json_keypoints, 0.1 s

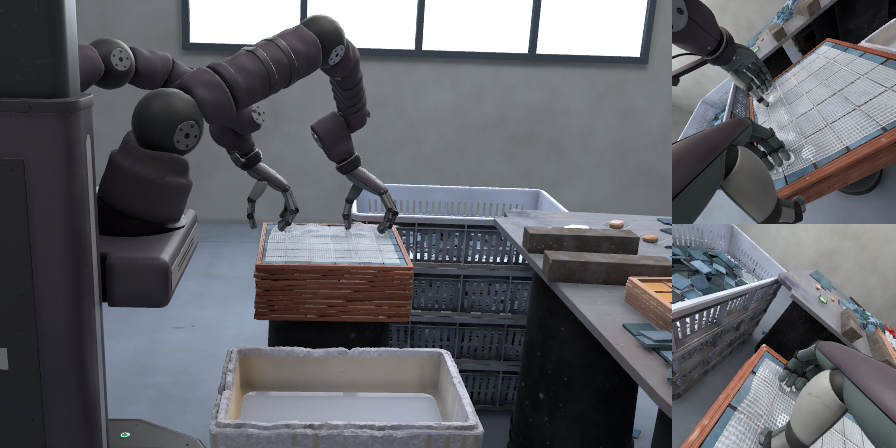R 575 -572 620, 0 7 -100, 2 -100 -7, 64, tips 15 2 140, 21 80 140, 4 81 140, -12 82 136, -28 85 121. L 564 -336 620, -1 8 -100, -10 99 8, 50, tips 15 -10 139, 21 -75 140, 4 -74 140, -13 -75 136, -27 -78 121. Camera -1163 -422 1100, 96 -4 -26, -4 -100 3
{"right": {"points": [574.8, -580.2, 739.7, 574.1, -530.5, 622.7, 575.4, -614.0, 617.2], "thumb": [15.3, 2.0, 139.9], "index": [21.0, 80.4, 140.2], "middle": [4.2, 81.0, 140.2], "ring": [-12.2, 82.5, 135.7], "little": [-27.7, 85.0, 120.8]}, "left": {"points": [565.5, -346.1, 739.8, 560.8, -301.9, 623.0, 568.0, -370.9, 617.3], "thumb": [15.1, -9.8, 139.3], "index": [20.8, -74.8, 140.1], "middle": [3.9, -74.0, 139.9], "ring": [-12.6, -75.2, 136.3], "little": [-27.5, -77.8, 120.9]}}

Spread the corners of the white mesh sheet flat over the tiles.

{"right": {"points": [575.5, -582.2, 738.5, 574.7, -531.7, 621.7, 576.0, -616.3, 615.9], "thumb": [15.4, 2.0, 139.9], "index": [21.0, 81.4, 141.2], "middle": [4.2, 81.5, 140.4], "ring": [-12.2, 82.3, 135.7], "little": [-27.8, 84.9, 120.8]}, "left": {"points": [566.5, -340.9, 738.5, 561.8, -296.4, 621.9, 568.9, -365.2, 616.0], "thumb": [15.2, -10.2, 139.3], "index": [20.8, -74.8, 141.1], "middle": [3.9, -74.1, 139.9], "ring": [-12.5, -75.4, 136.1], "little": [-27.4, -77.9, 120.9]}}
